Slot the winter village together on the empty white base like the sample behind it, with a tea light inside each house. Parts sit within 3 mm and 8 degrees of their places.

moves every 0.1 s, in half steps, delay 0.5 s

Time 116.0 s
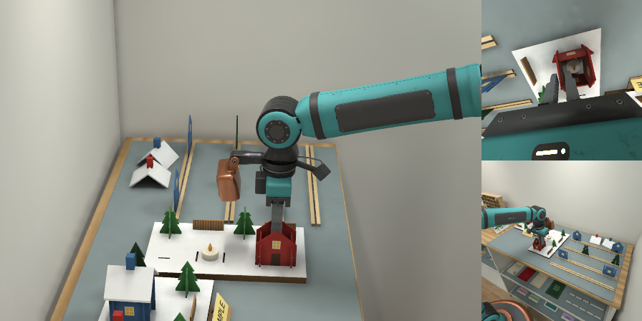C526 R519707592500600500496500400014

R508436594500460500500
R510464616500456500510
R511488629500456500500
R512498634500456500500
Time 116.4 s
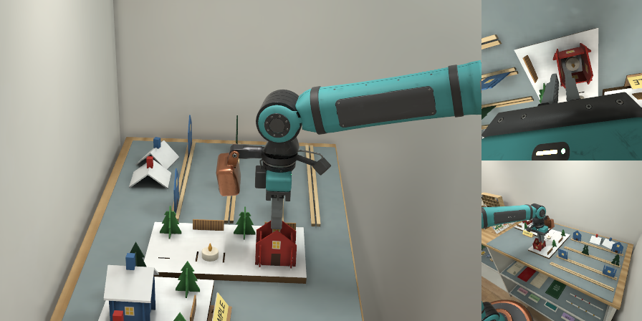C526 R519700593500600500496500400014

R512502634502456499500
R512500634502456499500
R512502634502456499500
R512502634502456499500
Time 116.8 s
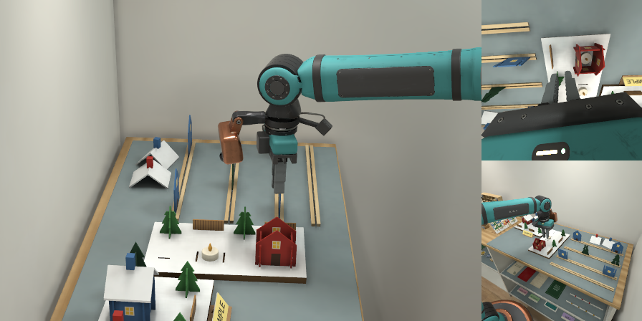C526 R520689609500600500520500402024

R514502633503456501500
R514502633503456501500
R514502633502456499500
R512502634502456499500
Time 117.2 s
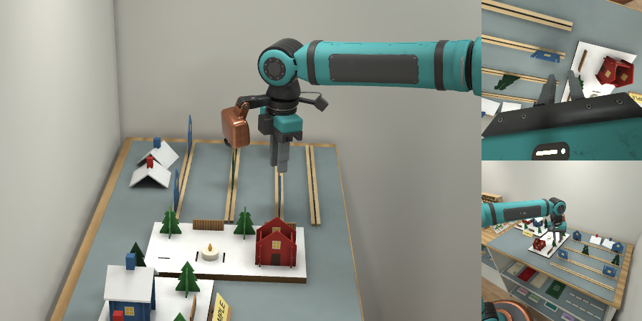C526 R521689633500600499545499411024

R512502634500456500500
R511500632501458502500
R511500632502458499500
R511500632502456499500
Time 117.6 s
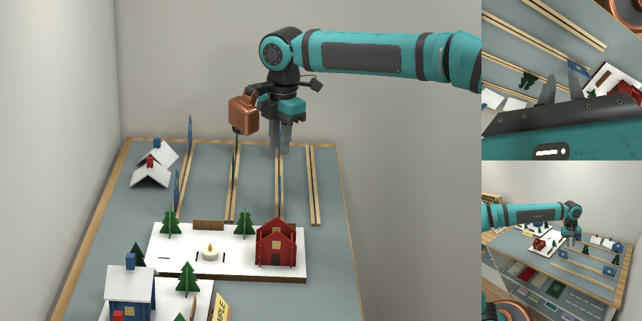C526 R523690656500600500567500426024

R514504633502456499500
R513508628501456502500
R511520613503456501500
R508532594502458499500
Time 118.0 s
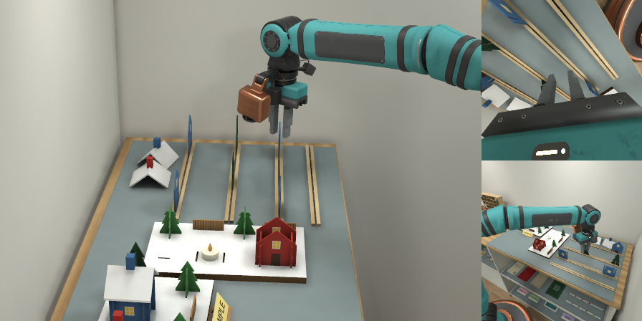C526 R524691680499600499584500446024

R506540560502462499500
R506540532502468499500
R504526510501478502500
hold
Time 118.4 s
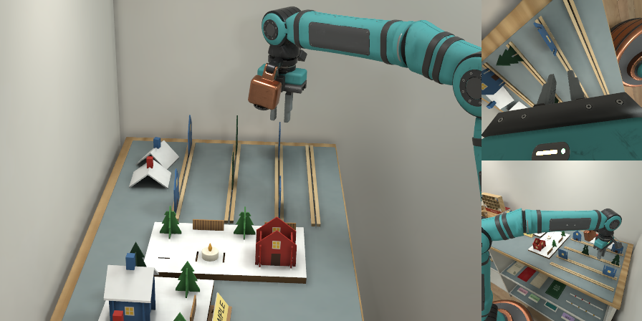C526 R526692703500600499596500471024

hold
hold
R503514498
R503530498
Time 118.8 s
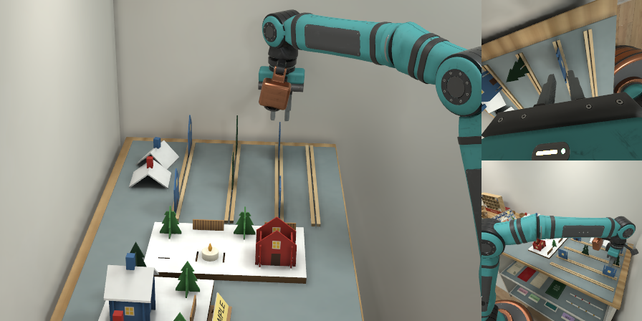C526 R526699714500600500600500493024

R503540498
R502538499
R502526499
R502516499
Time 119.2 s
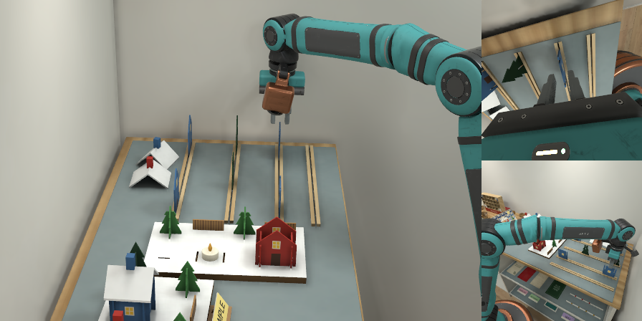C526 R526700714499600500600501496024

hold
hold
hold
R502498499500500500476
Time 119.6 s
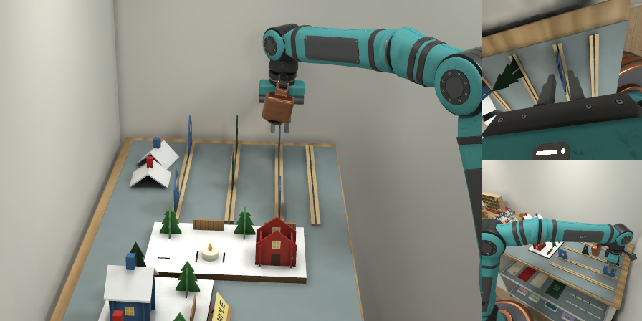C526 R526707714500600500600500496024

hold
hold
hold
R502486499
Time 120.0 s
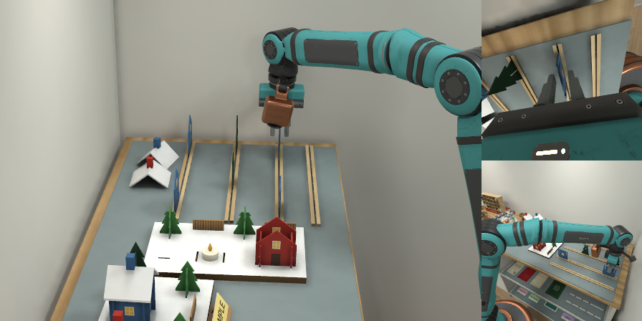C526 R526708714499600500600501496024

R502466499
R498440485
R492420460
R484420428
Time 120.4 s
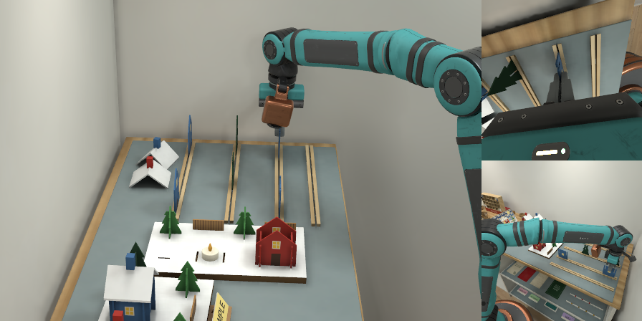C526 R526709714500600500600500496002

R476436400
R470460382
R468476376
R469482373
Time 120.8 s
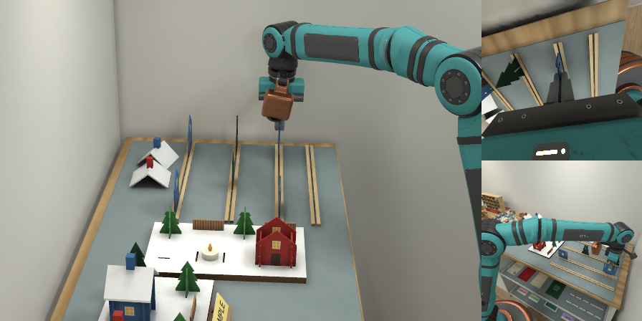C526 R526701712500600500600500496002

R468484372
R468484372
R468484372
R466484373
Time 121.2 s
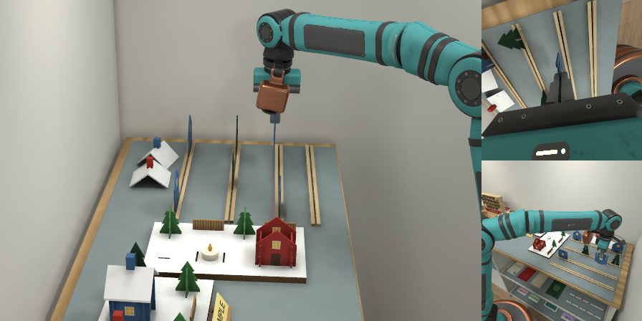C526 R521692693500600500600500496002

R466484373
R466484373
R468486372
R468484372
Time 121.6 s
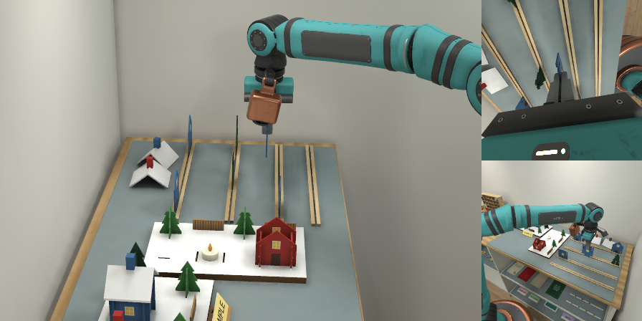C526 R515690671500600500600500496002

R468484372
R468484372
R468486372
R466486373
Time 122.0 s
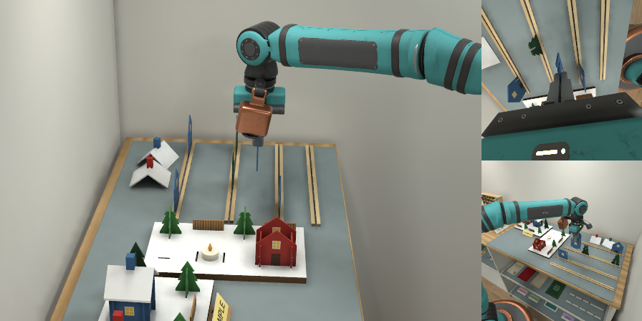C526 R509688649500600500600500496002

R466484373
R466488373
R468496372
R468516376
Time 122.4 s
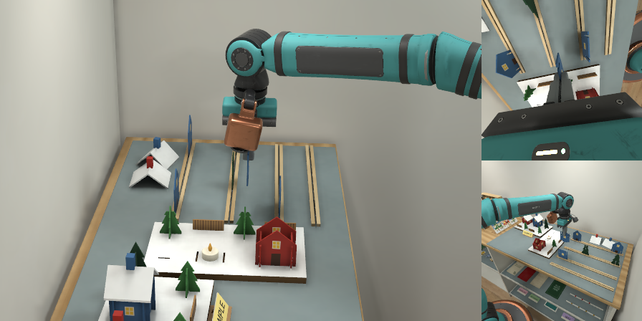C526 R503686626500600500600500496002

R469542385
R475564410
R485580441
R494578471
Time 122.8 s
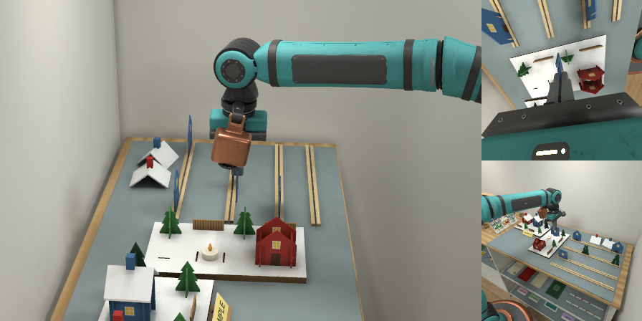C526 R498684604500600500600500496002

R499566491
R501544497
R502522499
hold
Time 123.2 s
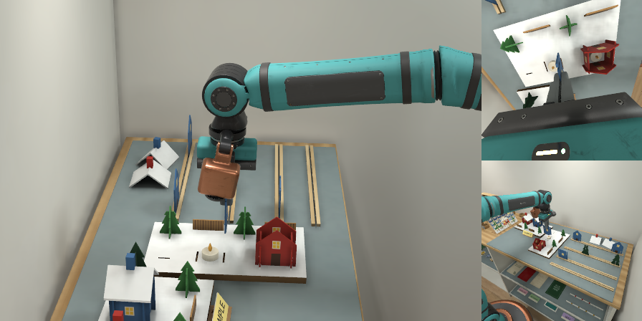C526 R493694587500600500600500496002

hold
hold
hold
R503500501
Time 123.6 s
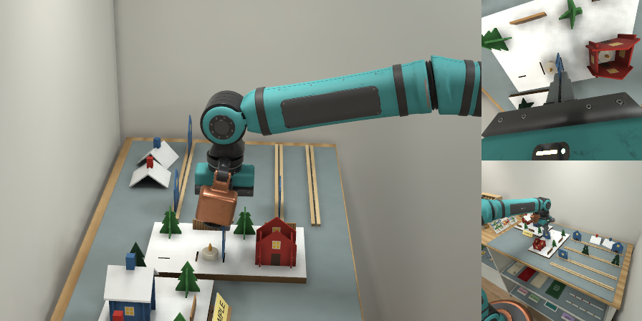C526 R493703586500600500600500496002

R503504501
R503508501
R502508499
R502508499
R502508499
R502512499
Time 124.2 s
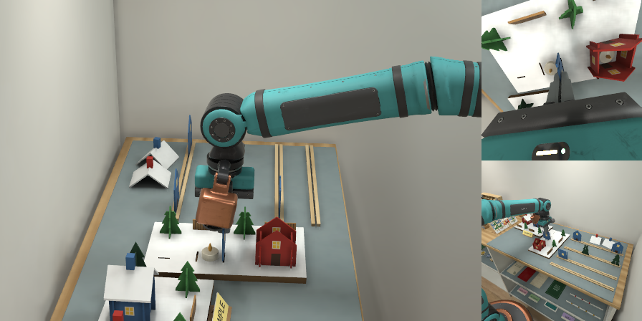C526 R493704586500600500600500496002

R502498499
hold
hold
hold
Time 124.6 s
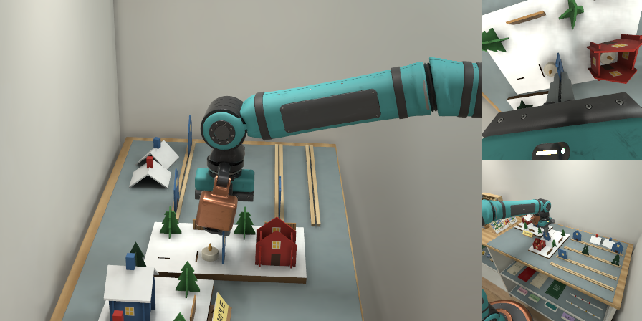C526 R493705586499600500600501496002

hold
hold
hold
hold
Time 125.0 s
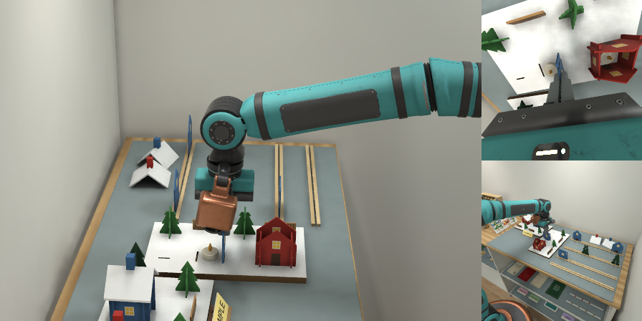C526 R493705586500600500600500496002

R503500498
hold
R506500499
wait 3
R502500499
hold
R500502500
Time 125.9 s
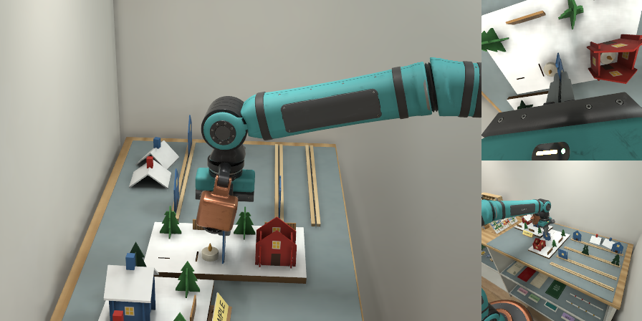C526 R493705586499600500600501496002

R500504500
R502504499
R502506499
R502504499
hold
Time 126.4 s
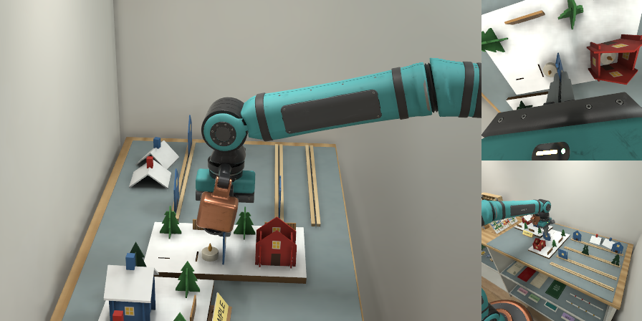C526 R493706586499600500600500496002

hold
R502500499500502500512
hold
hold
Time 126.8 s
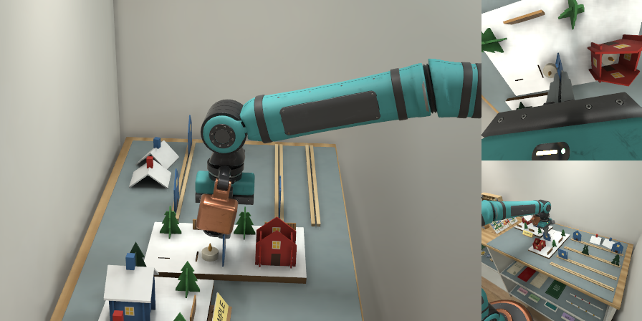C526 R493707586500600500600500496002

hold
R502490499
R502464499
R505438504
R517418524
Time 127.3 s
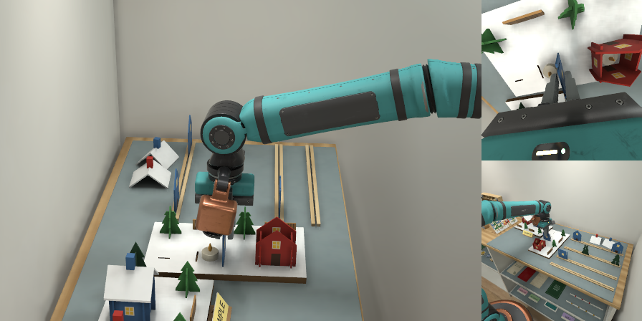C526 R493707586500600500600500495014

R533418550
R551438579
R562464596500498500510
R567486605
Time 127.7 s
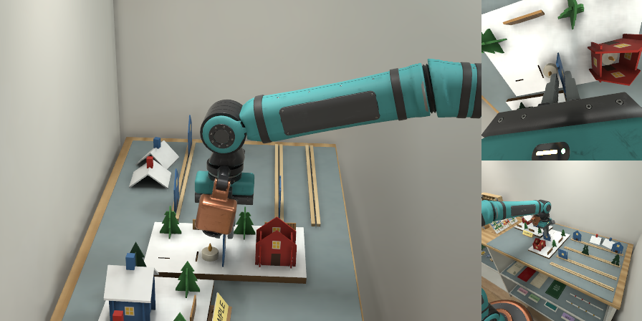C526 R493705586500600500600500495014

R569494608502500499500
R569498608
R570500610
R569504608
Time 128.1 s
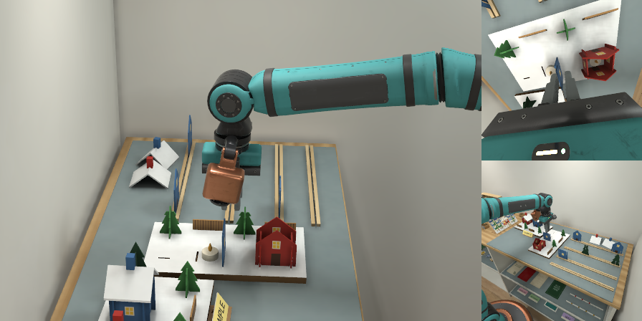C526 R498692596499600499600501495014

R567508605
R557520592
R545532573
R530542545
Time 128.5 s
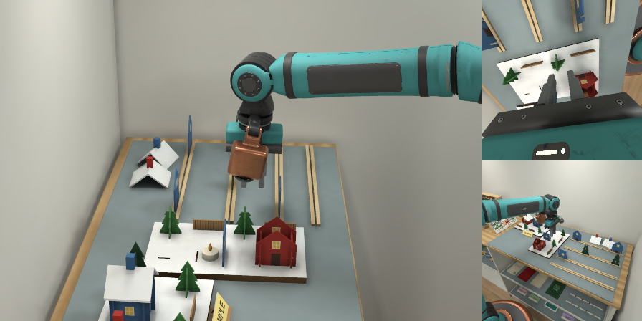C526 R510691615500600499600500495024

R516540523
R507526507
hold
hold
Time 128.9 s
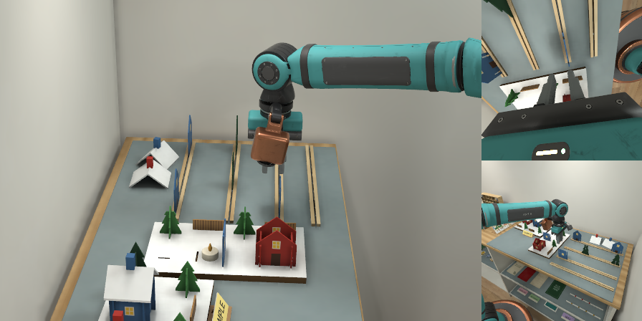C526 R520693632500600499600500495024

hold
R503512498
R502528499
R502538499
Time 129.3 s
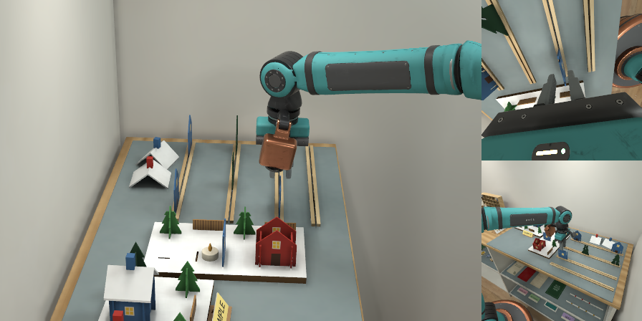C526 R523700637500600500600500495024

R502538499
R503528498
R503516498
hold
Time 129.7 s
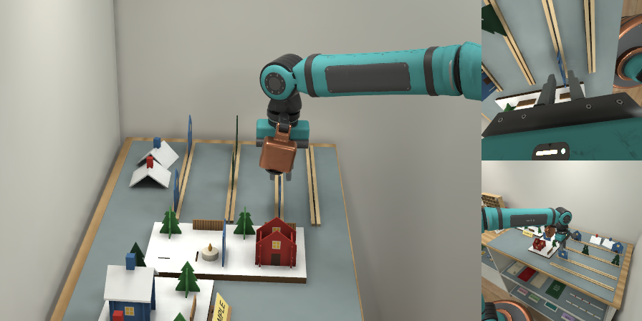C526 R523702637500600500600500495024

hold
hold
R502498499500500500476
hold
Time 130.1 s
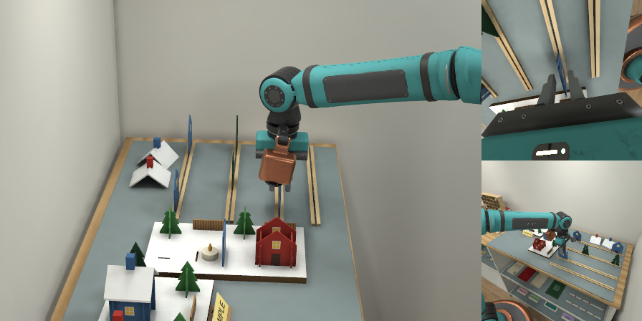C526 R523708637500600500600500495024

hold
hold
R502484499
R501464497
R498436492
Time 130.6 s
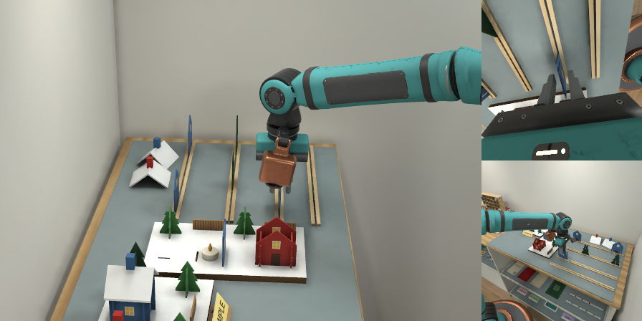C526 R523708637500600500600500495010

R490410483
R475400466
R455406446
R436426427
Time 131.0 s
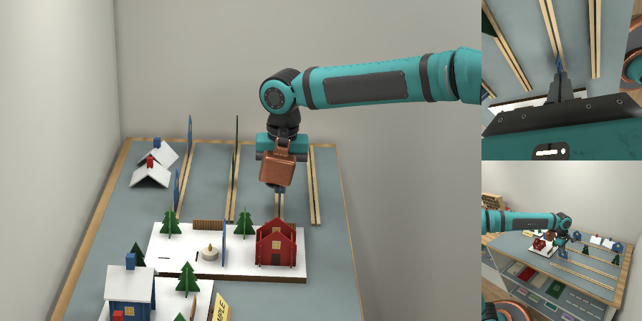C526 R523708637500600500600500495002

R426448414
R422466407
R420478404
R417486403
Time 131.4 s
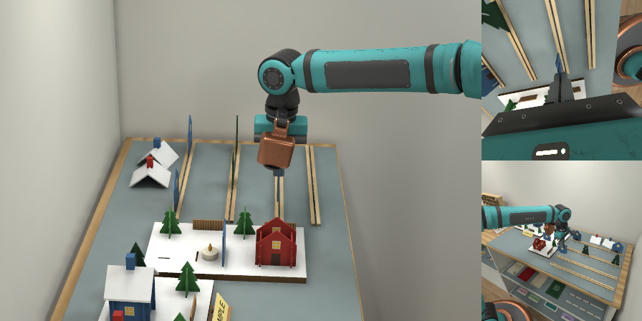C526 R520693634500600500600500495002

R416490402
R417498403
R419506402
R422526407
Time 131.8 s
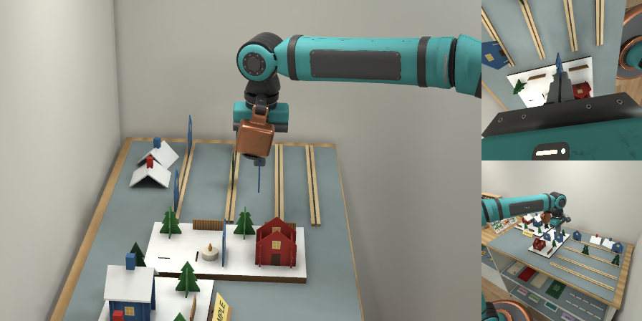C526 R507684619501600501600500495002

R429550415
R446570435
R466580460
R486576481
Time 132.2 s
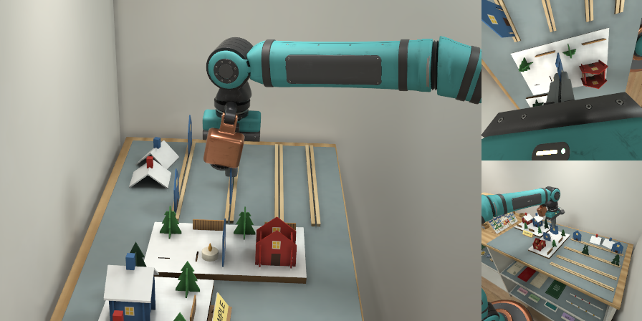C526 R492683602501600501600500495002

R498562492
R502540496
R503520498
R502506499
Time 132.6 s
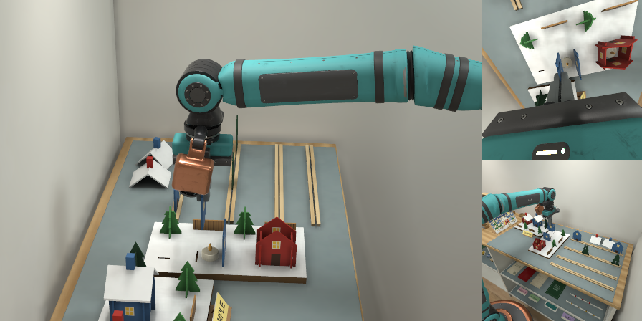C526 R480692588501600500600499495002

hold
hold
hold
R503498498
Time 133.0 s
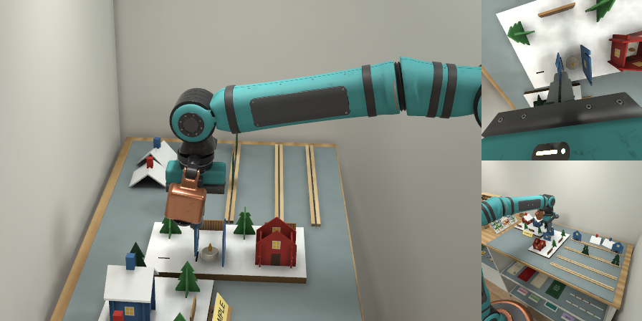C526 R479703586500600500600500495002

R503502498
R503506498
R502508499
R502508499
R502508499
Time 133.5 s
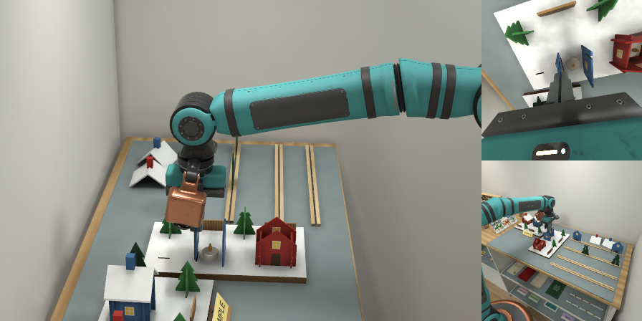C526 R479703586500600500600500495002

R502508499
R502508499
R502506499
hold
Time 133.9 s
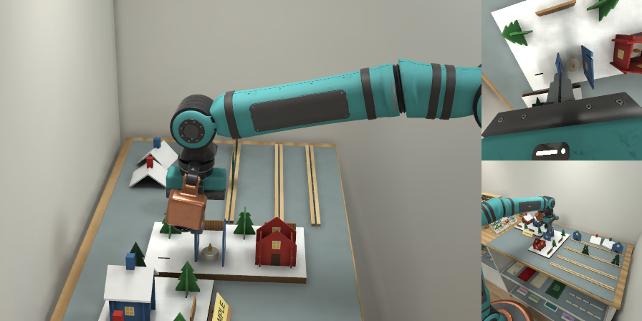C526 R479705586500600500600500495002

hold
hold
R502498499500500500512
hold
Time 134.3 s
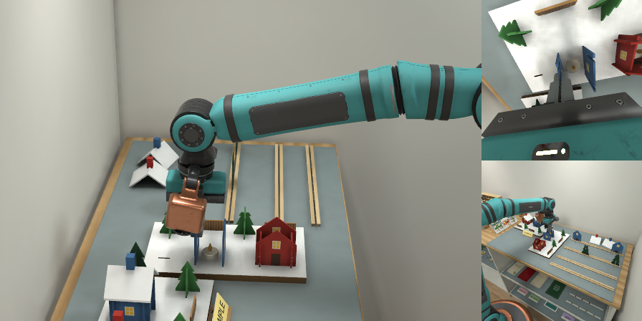C526 R479707586500600500600500495002

hold
hold
R503482498
R503454498
R500426512
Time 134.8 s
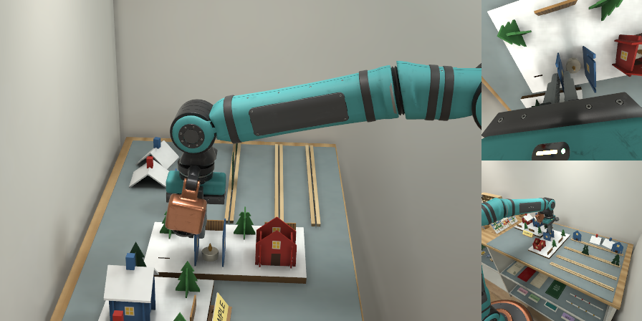C526 R479707586500600500600500495014

R493412535
R485420563
R479440588
R476460606500500500510
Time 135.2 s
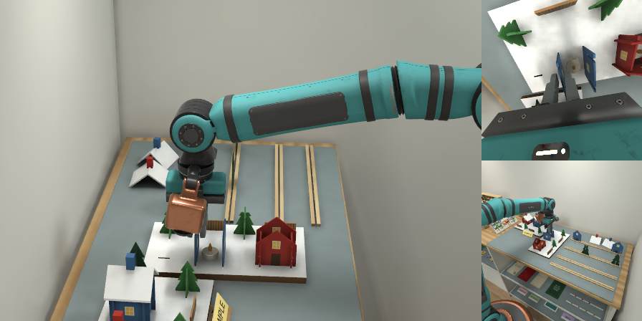C526 R479705586500600500600500495014

R474476615
R474480617
R473484616
R473486616
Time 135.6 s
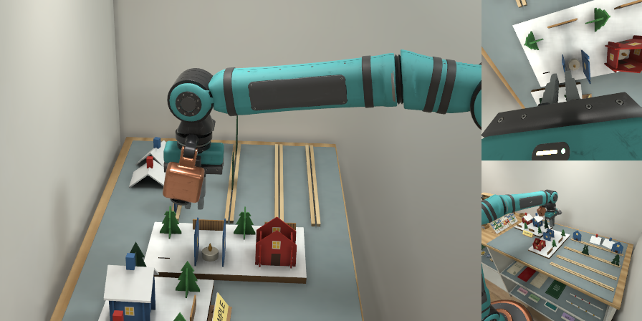C526 R477691595500600500600500495014

R474492615
R476500606
R480514590
R487526562
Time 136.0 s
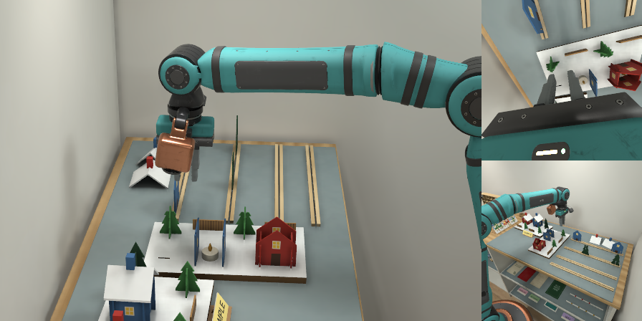C526 R471687616500600499600500495024

R494534536
R499530514
hold
R502504499
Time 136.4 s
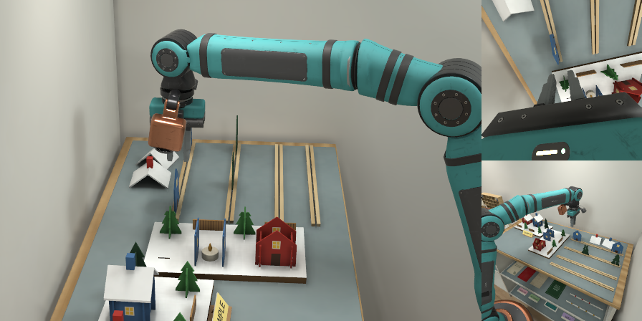C526 R466688635500600499600500495024

hold
hold
R502516499
R503536498
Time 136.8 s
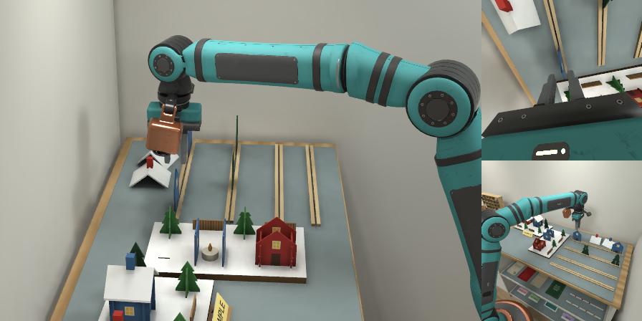C526 R465693640500600500600500495024

R503552498
R502550499
R502536499
R502518499
R503506498
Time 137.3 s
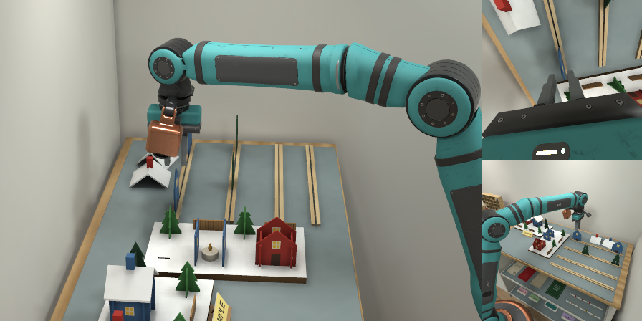C526 R465696640500600500600500495024

hold
hold
R502496499500500500476
hold
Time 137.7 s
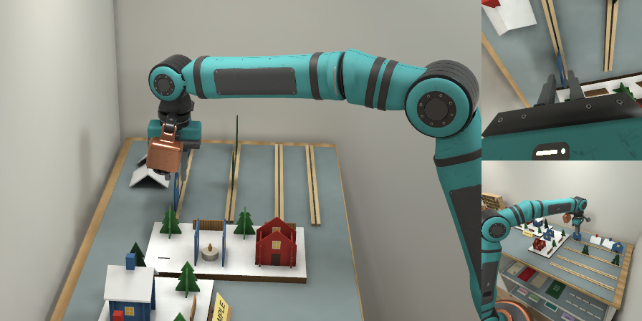C526 R465704640500600500600500495024

hold
hold
R502492499
R502476499
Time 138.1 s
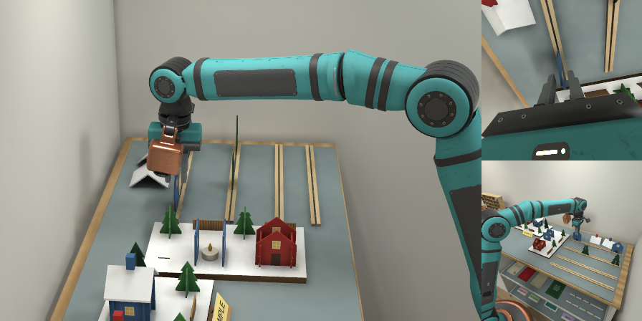C526 R465704640500600500600500495014

R502456496501502502500
R506440491501514502500
R509436485500530500500
R512440474500540500500
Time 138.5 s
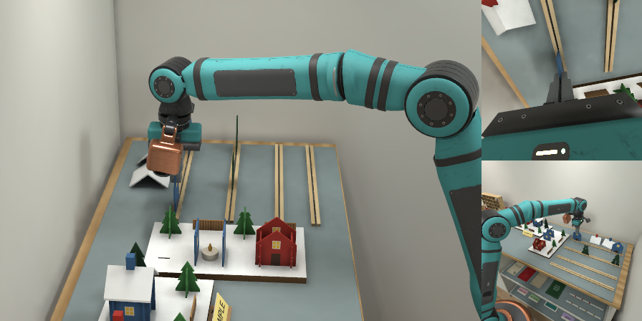C526 R465704640500600500600500495002

R516448462500544500500
R522454451500544500500
R526458447500544500500
R526464444500544500500
